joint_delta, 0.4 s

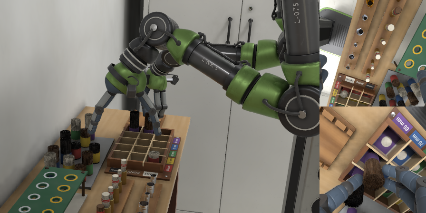R joints 4 -25 114 -25 -55 -128, 364 -268 88, 9 9 -99, -70 72 0, 27, tips 0 -23 145, 12 22 146, -12 22 146. L joints -20 -22 134 -22 -79 -147, 360 161 223, 0 0 -100, 96 26 0, 126, tips 0 75 145, 12 -74 147, -12 -74 147. Torso joints 820. Base. Camera 160 1187 675, 11 -93 -36, -99 -14 5

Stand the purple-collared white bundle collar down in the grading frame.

R500499512503490494505t500498500i500502500m500503500
